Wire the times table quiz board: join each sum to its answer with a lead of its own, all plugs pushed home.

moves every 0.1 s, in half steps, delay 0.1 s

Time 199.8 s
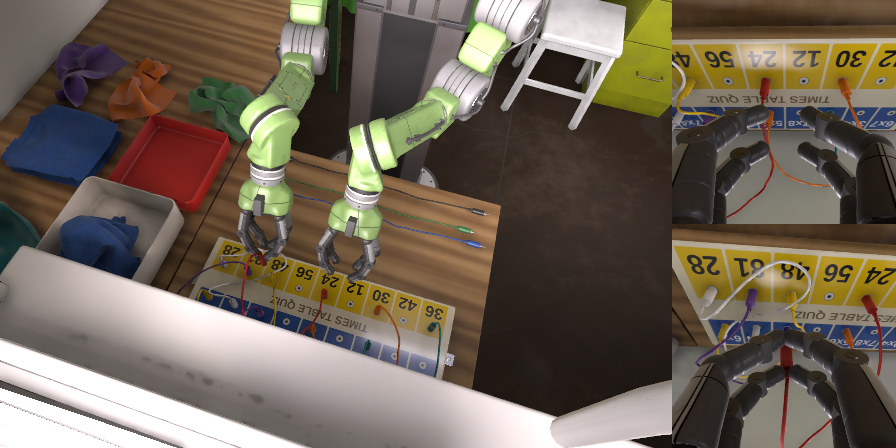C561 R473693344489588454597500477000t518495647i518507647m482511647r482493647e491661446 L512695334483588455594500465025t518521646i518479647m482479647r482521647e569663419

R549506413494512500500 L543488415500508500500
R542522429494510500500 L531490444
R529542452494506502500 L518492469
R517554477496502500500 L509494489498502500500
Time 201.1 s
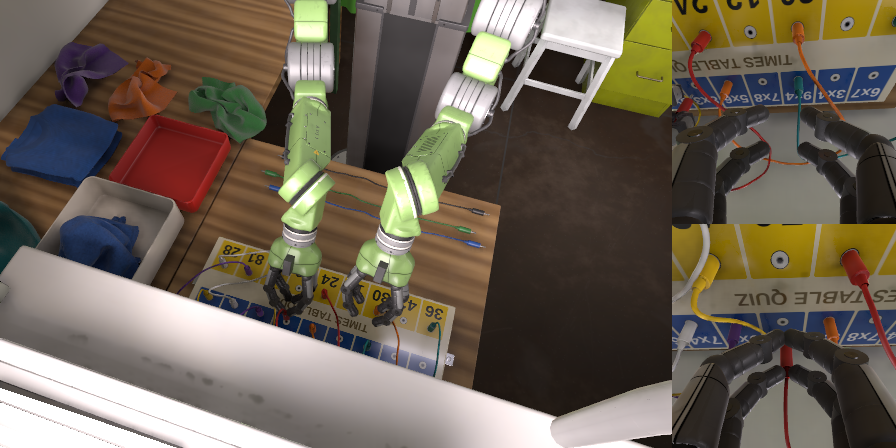C561 R484707323484586451595500469000t518495647i518507647m482511647r482493647e494659431 L521692315480588457591500459025t518521646i518479647m482479647r482521647e569658407

L498500502
hold
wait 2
R498504502 L500498504
R498510504
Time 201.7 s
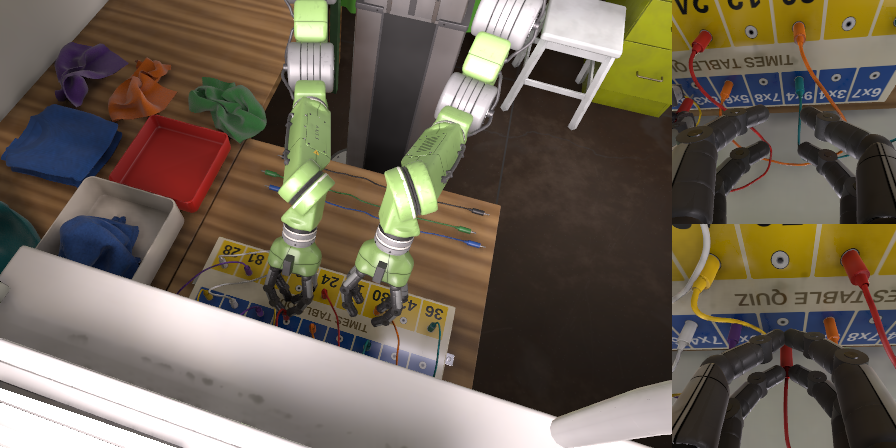C561 R484707323484586451595500469000t518495647i518507647m482511647r482493647e494659431 L521693315480588457591500459025t518521646i518479647m482479647r482521647e569658407

R496516504
R496520504
R498520502
R500516502
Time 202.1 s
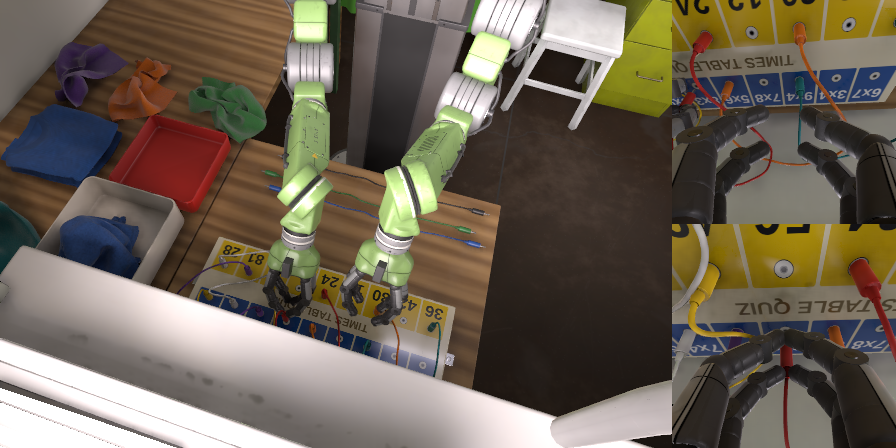C561 R483710323484586451595500469000t518495647i518507647m482511647r482493647e494660432 L521693315480588457591500459025t518521646i518479647m482479647r482521647e569659408

R500512502
R500508502
R500506502
hold
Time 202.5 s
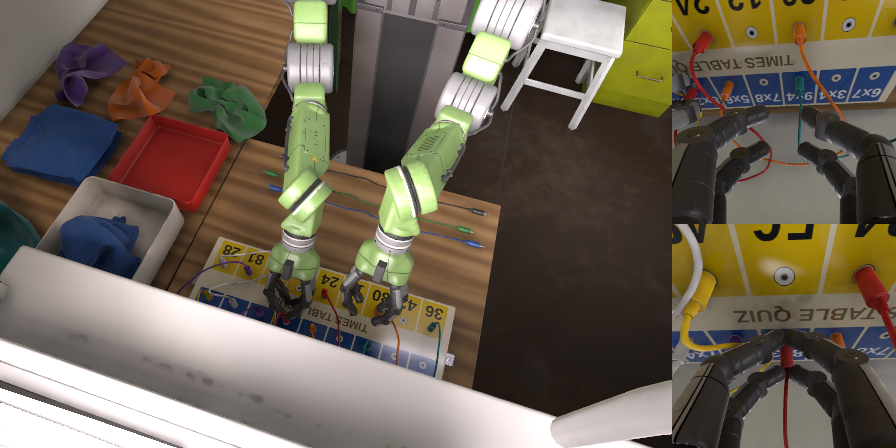C561 R483713323484585451595500469000t518495647i518507647m482511647r482494647e494660432 L521692315480588457591500459025t518521646i518479647m482479647r482521647e569658408

hold
R500508504500500500500
R500516504
R502524506
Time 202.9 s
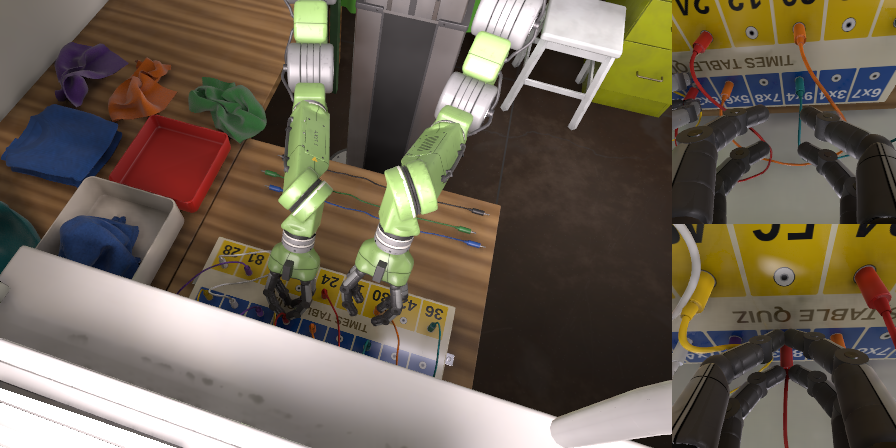C561 R483714323484585450595500469000t518495647i518507647m482511647r482494647e494660432 L521693315480588457591500459025t518521646i518479647m482479647r482521647e569658407

R502530508
R501536510
R501540510r500506498
R500532506
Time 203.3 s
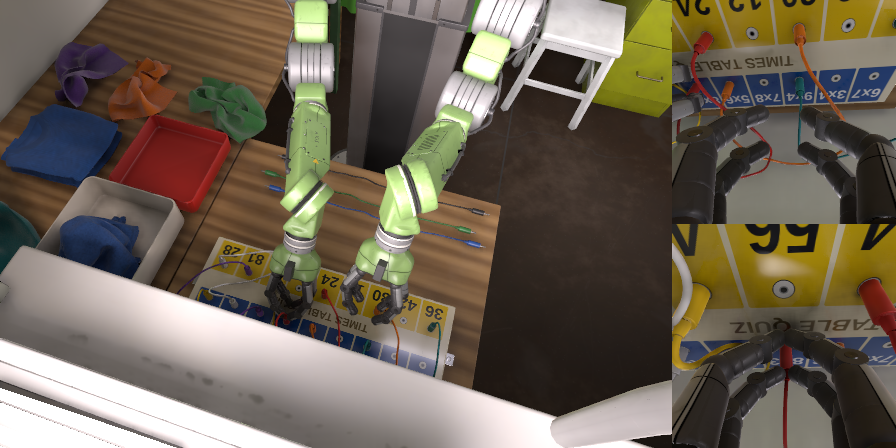C561 R483716323483584448595500469000t518495647i518507647m482511647r482493646e494661433 L521692316480588457591500459025t518521646i518479647m482479647r482521647e569658407

R500530508
R500520508
R500508506
R498498504
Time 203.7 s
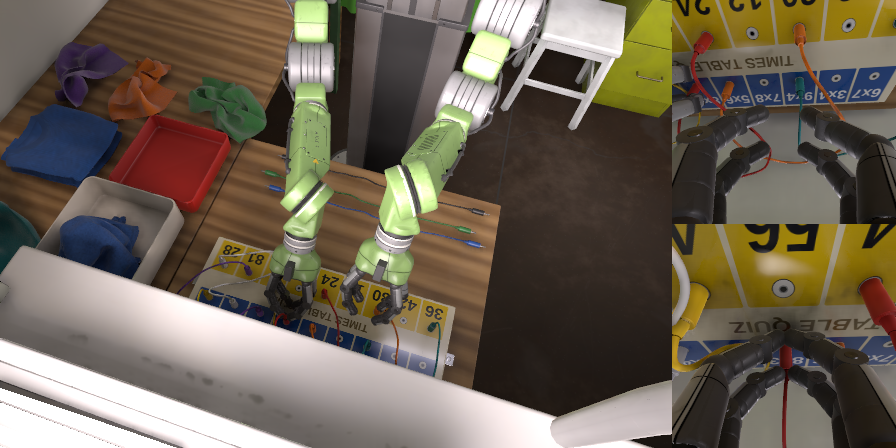C561 R483716323483584448595500469000t518495647i518507647m482511647r482493646e494661433 L521692316480588457591500459025t518521646i518479647m482479647r482521647e569658407

R498490502
R500490502
R500492502
Rm500493497
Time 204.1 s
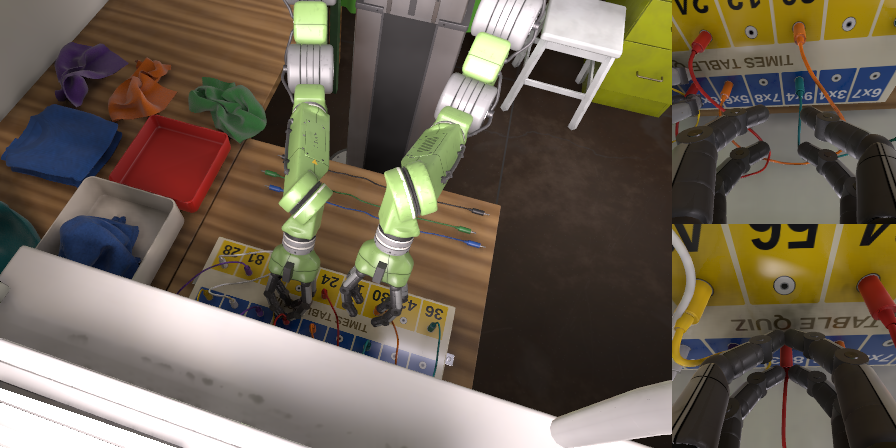C561 R483716323484585451595500469000t518495647i518507647m482511647r482493647e494661432 L521693315481588457591500459025t518521646i518479647m482479647r482521647e569659407

hold
L502498504500500498500
Rt500500498i500498498m500497498r500501498 L511498511504504494500
Rt500491499i500507499m500505499r500492499 L522500525505510488500
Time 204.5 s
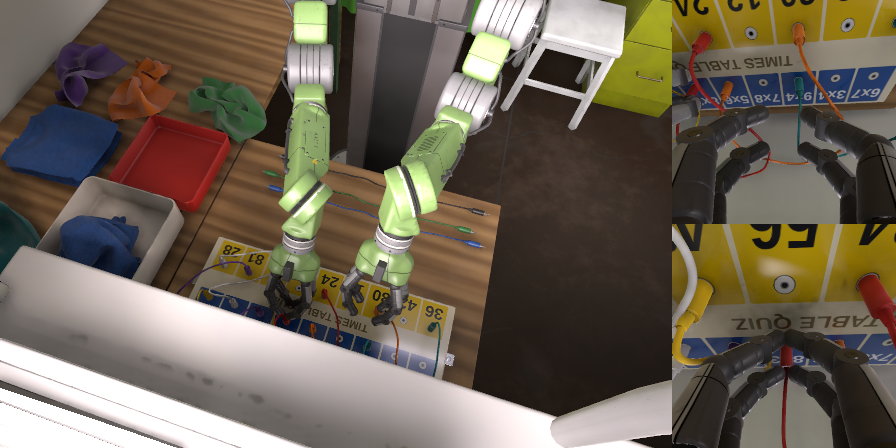C561 R483715324484586451595500469000t518495647i518507647m482511647r482493647e494661432 L521693316481588457591500459025t518521646i518479647m482479647r482521647e569658408

R500494502t500485500i500513500m500510500r500487500 L541500542511518475500
R500494504i500513500m500510500r500487500 L560504560516526463500
R502492508t500491500 L575502576519532455500
R503484510t500495500r500496500 L584504587523538448500
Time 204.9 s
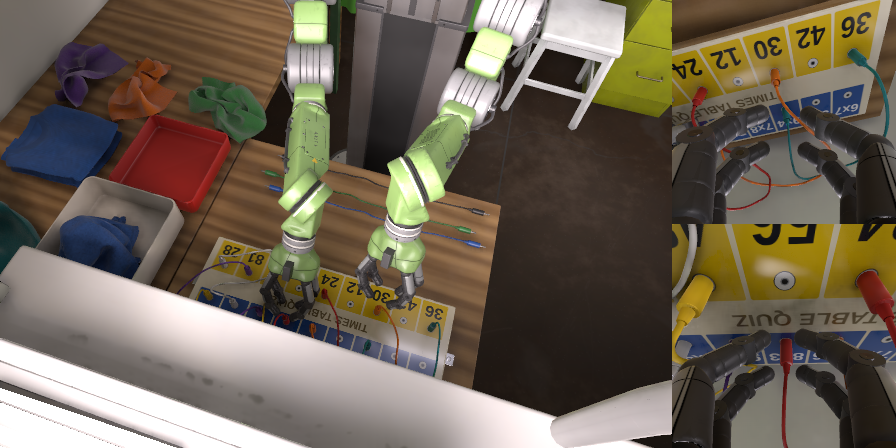C561 R483714323484585450595500469022t518481647i518518647m482520647r482482646e494660432 L531693325493594467583487446025t518521646i518479647m482479647r482521647e571658410

R505466518m500501500 L586504591525540442500
R508450528t500499500 L586506593524540440500
R507438542504496502500t500501500 L584510593526540440500
R502436558510494505500t500502500 L582512591526540442500
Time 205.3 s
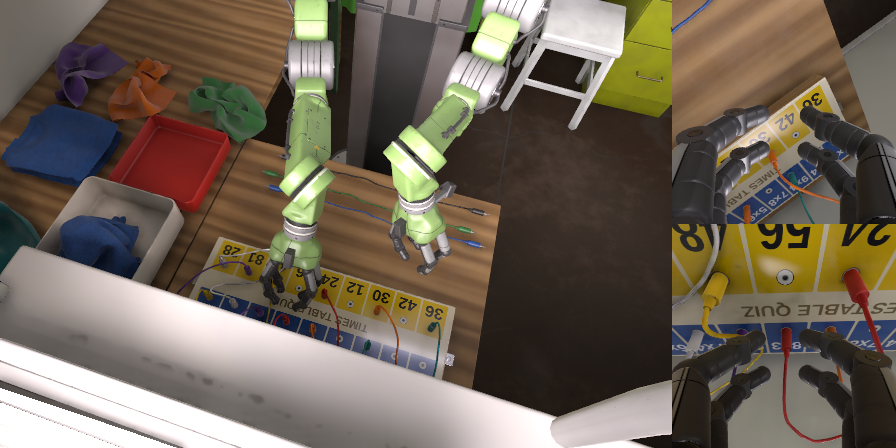C561 R484707328484585450595500469027t518477647i518521646m482521647r482479646e494661435 L550694344523595480555470422025t518521646i518479647m482479647r482521647e574656419

R491442579517488509500e501500514 L580516587525538442500e525470555
R482456595525482512500 L578522587525538444500
R471472612535476516500 L577530585525538444500
R461486623541472519500 L575536586525538444500
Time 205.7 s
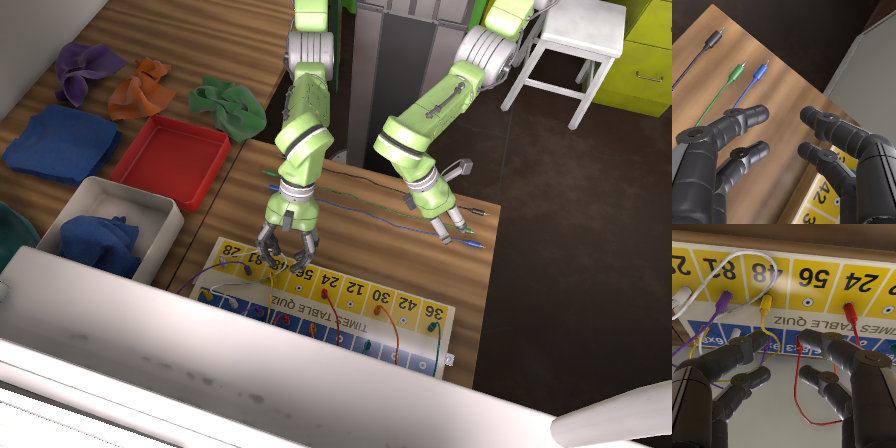C561 R481696345482590460597510480026t518479647i518521646m482521647r482479646e494662442 L566698362553583485519471406025t518521646i518479647m482479647r482521647e580651431

R460492627543470519500 L571538584523538446500
R460494627545470521500 L569542584523536446500
R460498625545472521500 L565544576519532453500
R461504623545472521500 L558546569518528459500
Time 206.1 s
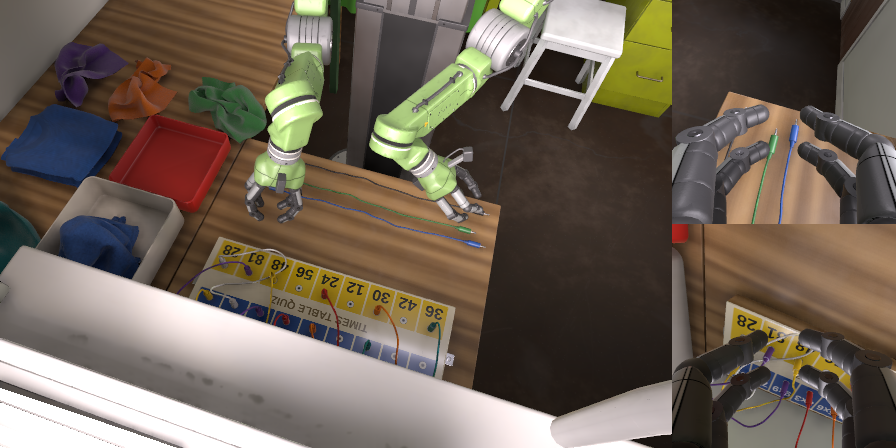C561 R473694371475595482596526506026t518479647i518521646m482521647r482479646e493660453 L581705379576562479485486402025t518521646i518479647m482479647r482521647e589651442

R463510618545470521500 L545542553514522469500
R463514616545470521500 L533536540511514477500
R465518610541474519500 L519524523505508488500
R466524602537476518500 L511514513
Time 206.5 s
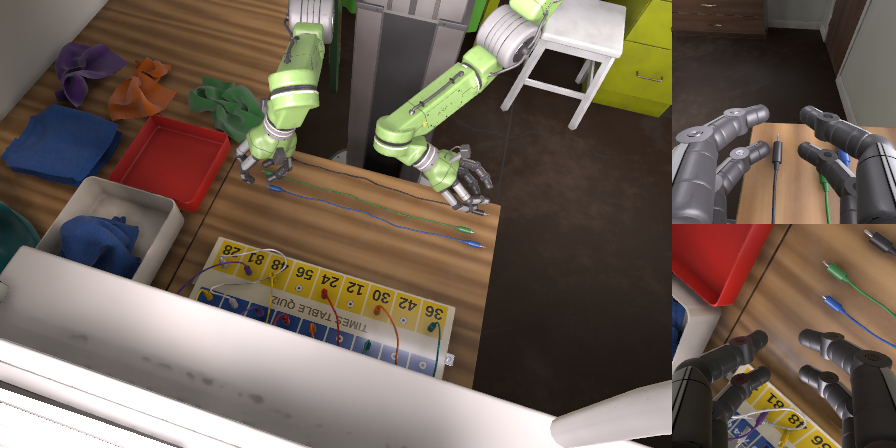C561 R465696395463593504587534535026t518479647i518521646m482521647r482479646e494657466 L590713389584547473469499405025t518521646i518479647m482479647r482521647e595652447

R471528588533480516500
R478530569525484512500 L500502502500500500500
R487526545517490509500
R494520526510494505500
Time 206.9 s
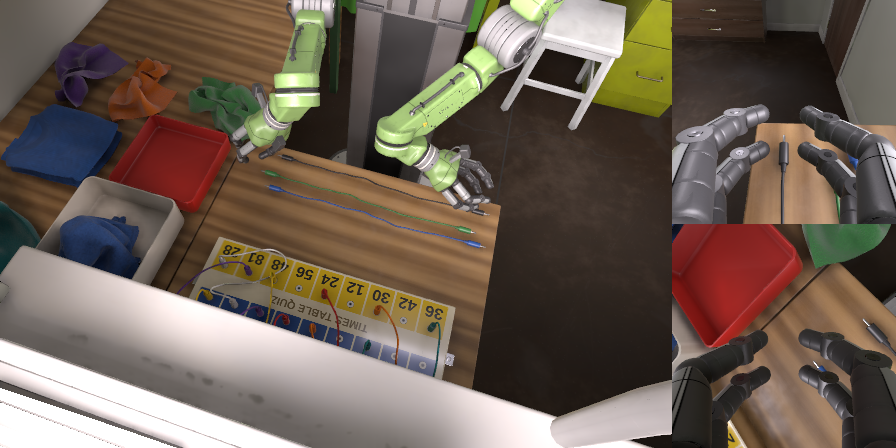C561 R459701412453587515578533553026t518479647i518521646m482521647r482479646e495656477 L591714390584547472468500405025t518521646i518479647m482479647r482521647e596653447

R497510512
hold
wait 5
L502500500
hold
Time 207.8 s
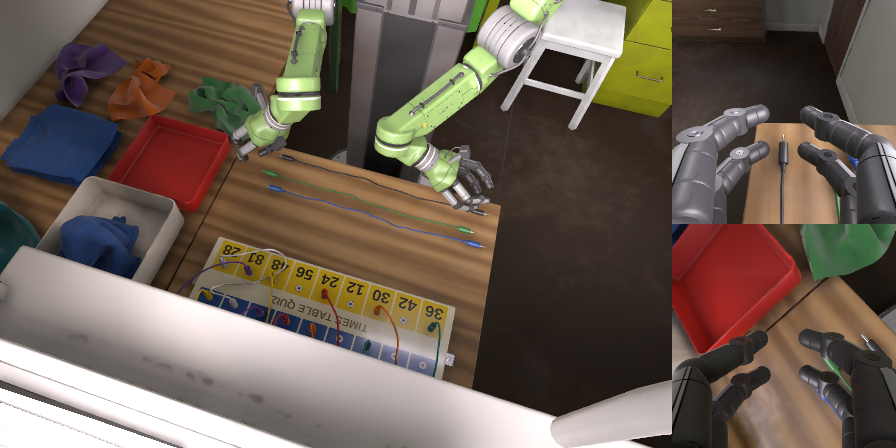C561 R458703414451585517577533555026t518479647i518521646m482521647r482479646e495656479 L591714390584547472468500405025t518521646i518479647m482479647r482521647e596653447

L500500500
hold
L500502502t500498500i500503500m500503500r500497500
L500510502t500496500i500505500m500505500r500495500
L500522500t500496500r500495500
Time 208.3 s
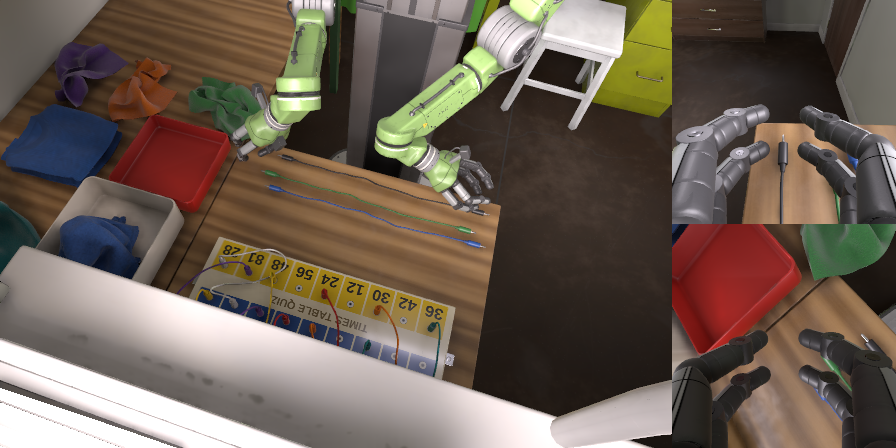C561 R458703414451585517577533555026t518479647i518521646m482521647r482479646e495656479 L591714390584547472469500405025t518520646i518480647m482480647r482521647e596653447

L500536500500502500500i500504499m500504499r500496499
L500544502t500491497i500514495m500514495r500486495
L498542502t500498500i500504499m500504499r500496499
L500534500t500492497i500511496m500512496r500489496
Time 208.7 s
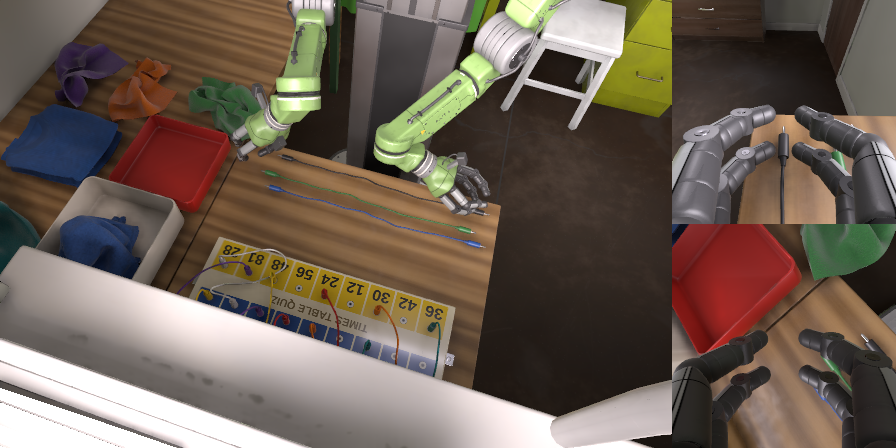C561 R458703414451585517577533555026t518479647i518521646m482521647r482479646e495656479 L591721390584546471468500405012t518515646i518487645m482487645r482513645e594656446

L500524502t500504502i500493503m500493503r500507503
L500514502
L502508502t500505502m500491503r500508503
Lr500505502
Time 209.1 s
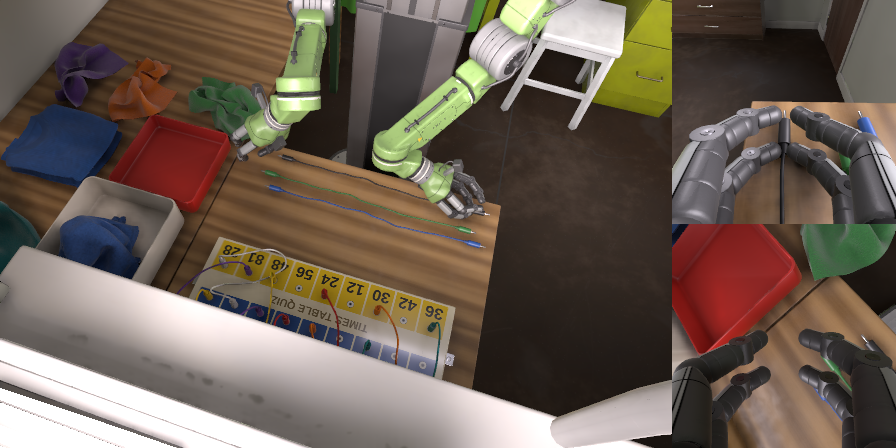C561 R458703414451585517577533555026t518479647i518521646m482521647r482479646e495656479 L590726390584546471468500405010t518514646i518488646m482489646r482512645e593659445

Lm500494501r500505501
Lm500494502r500506502
Lt500497500i500503500m500499502r500501502
Lt500495500i500505500m500502501r500498501
Lt500495500i500505500m500503501r500497501
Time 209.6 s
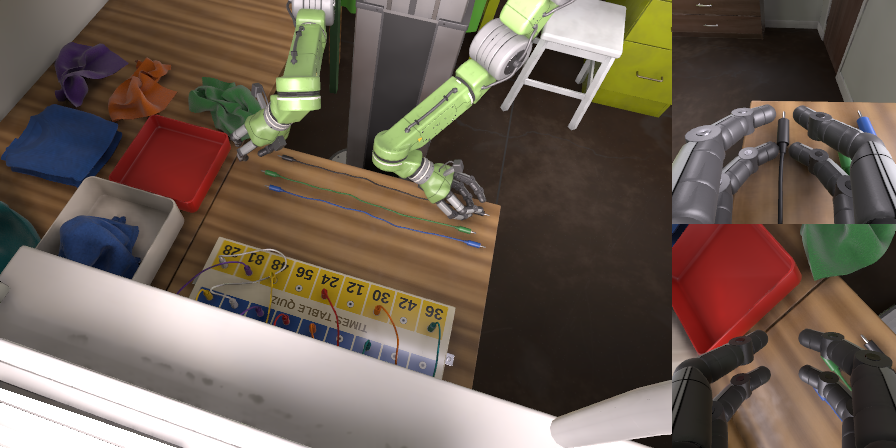C561 R458703414451585517577533555026t518479647i518521646m482521647r482479646e495656479 L590726390584547471468499405012t518514647i518486647m482488646r482512646e593659445

Lt500495500i500506500m500504500r500495500
Lt500495500i500506500m500505500
Lt500495500i500506500m500506500r500494500
Lt500496500r500493500
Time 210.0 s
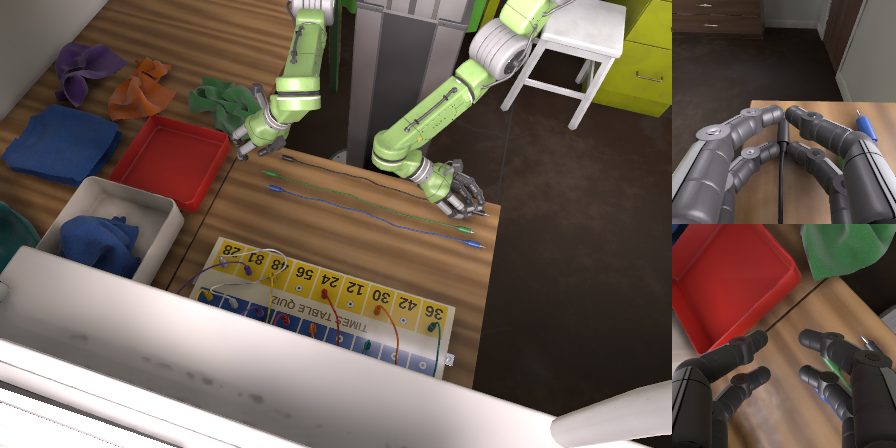C561 R458703414451585517577533555026t518479647i518521646m482521647r482479646e495656479 L590726390584547471468499405000t518507647i518492647m482489647r482511647e593659445

Lm500507499r500494499
Lt500496498i500507497m500507497r500493497
R504500500 L506500502
L504492502t500495498i500509497m500508497r500492497
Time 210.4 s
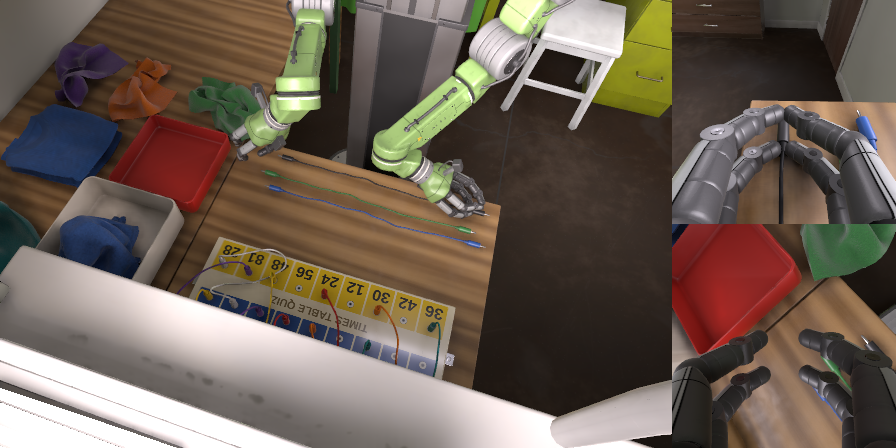C561 R458703414451585517577533555026t518479647i518521646m482521647r482479646e495656479 L590726390584547471468499405000t518506647i518493647m482490648r482509648e593659445

R506500502502498502500 L502480498500498504500i500508497r500492497
R506500504 L498470496496494508500
R508502507504496502500 L494466494491486517500m500508497
R508502507504496502500 L487466491486478525500
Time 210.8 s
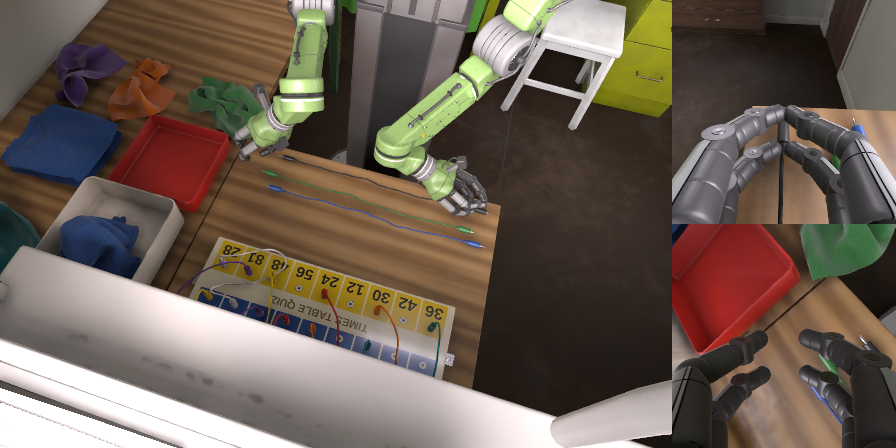C561 R459703414450585518576533556026t518479647i518521646m482521647r482479646e495656480 L590722389582550473470497405000t518506647i518494648m482491647r482509648e595657446

R508502507504496502500 L481470487482470535500
R510502507504494504500 L479478483479466541500
R515504509508490505500 L477482481477464548500
R521506511515486509500 L477484481477462548500
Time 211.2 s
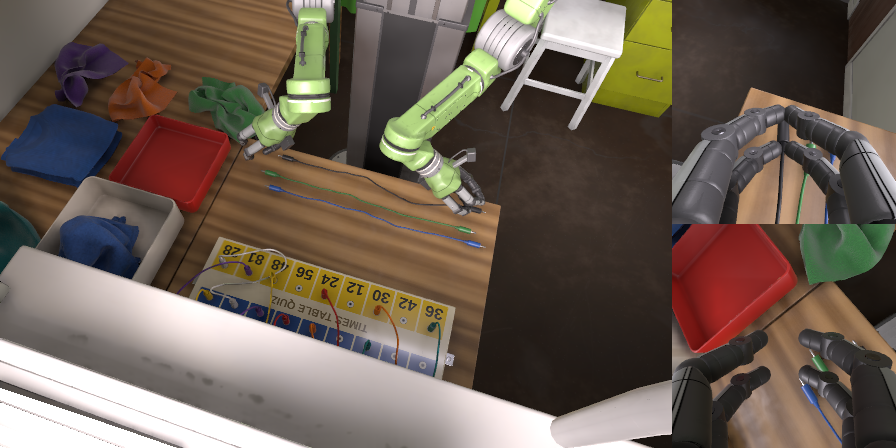C561 R461704416447583519573532560026t518479647i518521646m482521647r482479646e494656481 L586717386572567482495479402000t518506647i518494648m482491647r482509648e596656448

R531508516523478513500 L475484484477460548500
R537510522531470516500 L473484484477460548500
R546512523537464522500 L473486484475462550500
R550514525542460523500 L473486484475462548500
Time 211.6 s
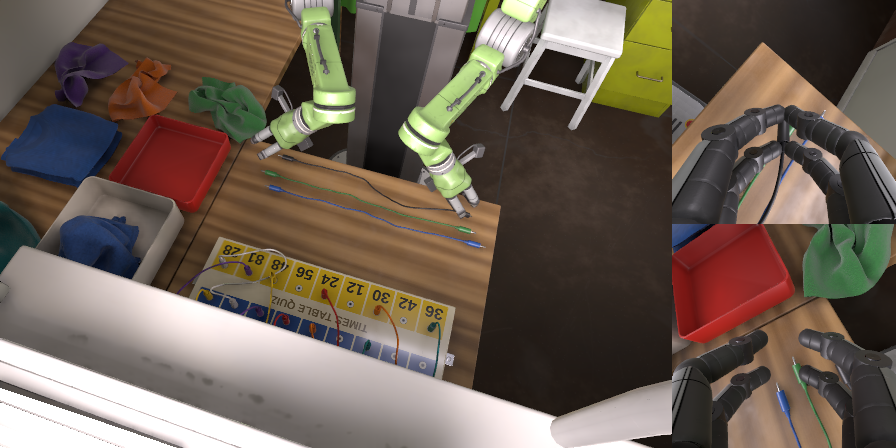C561 R467705419436573523557527577026t518479647i518521646m482521647r482479646e493654481 L580714383549586486531467411000t518506647i518494648m482491647r482509648e596657452

R550520527542458523500 L475488486477464546500
R548524525539462522500 L475488486479466543500
R541528521533468518500e512484467 L479492489484474535500
R533530518527476514500e516488471 L483494491488480525500
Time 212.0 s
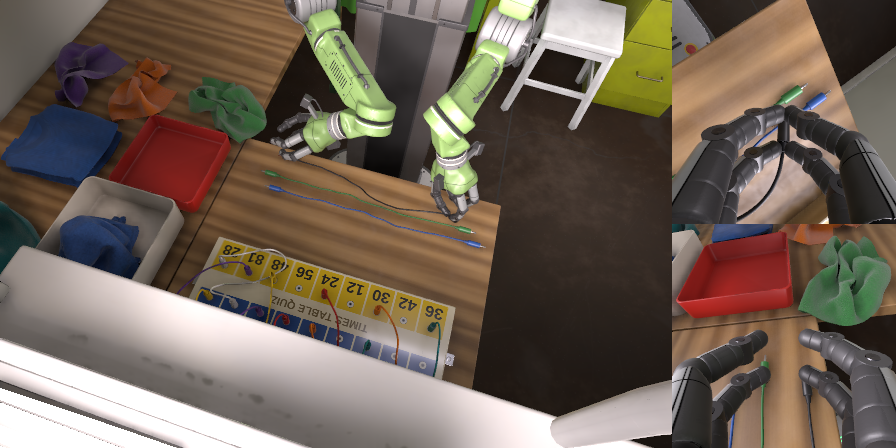C561 R477709424418554520529509595026t518479647i518521646m482521647r482479646e492650476 L574712379524595480563469428000t518506647i518494648m482491647r482509648e598659457

R521528513516486507500e515496479 L492496495493488514500
R512522507508492502500e509502489 L496498498496494508500
R506512502e504502496
hold
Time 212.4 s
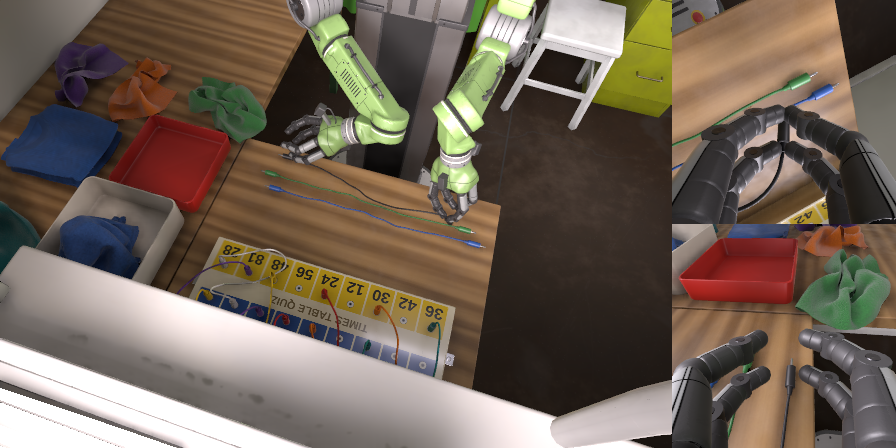C561 R481714427413547516519500598026t518479647i518521646m482521647r482479646e495649471 L572712378516596478571473435000t518506647i518494648m482491647r482509648e598660460

R500500502500502500500
hold
R500500500500500500500
hold
hold
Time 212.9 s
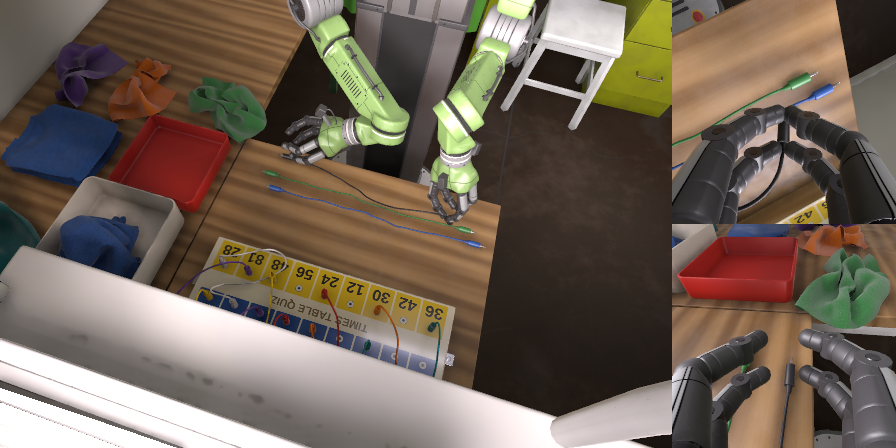C561 R481714426413547517519500598026t518479647i518521646m482521647r482479646e495649471 L572712378516596477571473435000t518506647i518494648m482491647r482509648e598660460

R498510504500498500500t500503500i500498500m500497500r500502500
R498522506500496500500t500505500i500496500m500495500r500504500
R498536506500496500500i500496500m500495500
R498542506500496500500t500501500i500499500m500499500r500501500
R498540506500496500500t500506498i500491497m500491497r500508497
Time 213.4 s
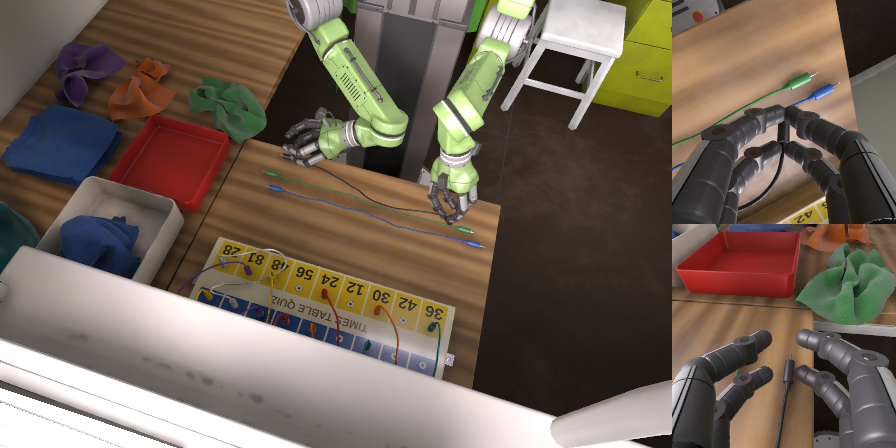C561 R481719427413547515517500599018t518483647i518518646m482517647r482482646e495652471 L572712378516596477571473435000t518506647i518494648m482491647r482509648e598660460

R500534504t500501500i500498500m500499500r500501500
R500524502t500504498i500494498m500494498r500505498
R500514500t500498501i500503502m500503502r500498502
R500506500m500502501
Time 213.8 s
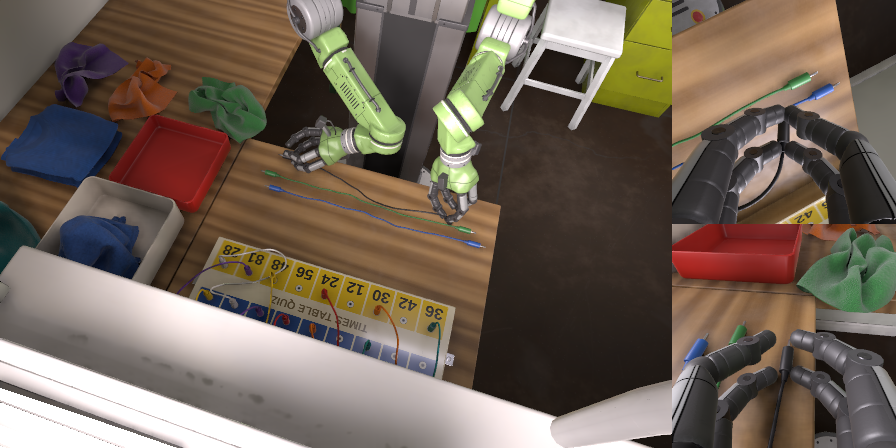C561 R481726428412546514515500599011t518486646i518513645m482513646r482486645e495657471 L572712378516596477571473435000t518506647i518494648m482491647r482509648e598660460

Rm500503501
Rm500503501
Rm500504501
Rt500503500i500497500m500500501r500501501
Rt500505500i500494500m500497501r500503501
